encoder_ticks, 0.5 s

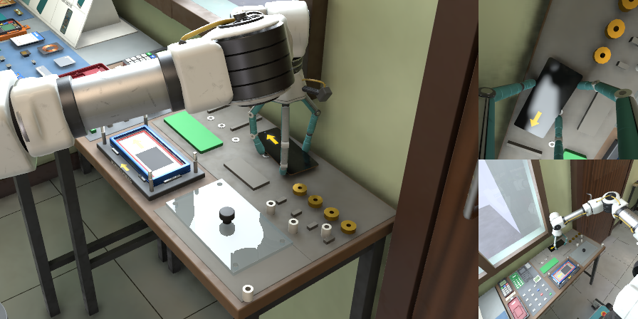R joints 108 21 -114 89 101 -71 -115, 668 -60 13, 2 0 -100, -100 3 -2, 87, tips 0 -55 200, 40 24 199, -40 25 200. Torso joints 264. Base. Camera 42 -926 782, 42 69 -59, 86 -51 1
3281,2292,755,3058,3196,1239,743,87,0,-55,200,40,24,199,-40,25,200,264,0,0,2048

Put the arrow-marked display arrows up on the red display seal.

3338,2380,735,3284,3163,1259,805,72,0,-49,200,37,19,199,-37,20,199,265,0,0,2048
